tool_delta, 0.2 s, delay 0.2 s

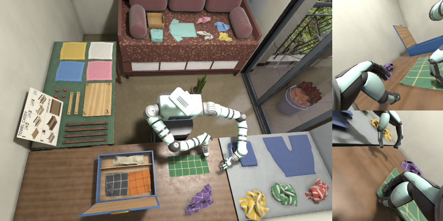R 479 1567 380, 0 100 -2, 20 -2 -98, 11, tips 12 26 105, 18 50 105, 4 48 105. L 593 1510 289, -63 77 -12, 41 46 79, 44, tips 13 -11 104, 18 -68 105, 3 -68 105. Base. Camera 1580, 8 89 45, 100 -9 0

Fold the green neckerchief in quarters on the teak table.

R500502501500500500489t501508500i500492500m500494500 L500500500500500500501t500500500i500500500m500500500 B500500500
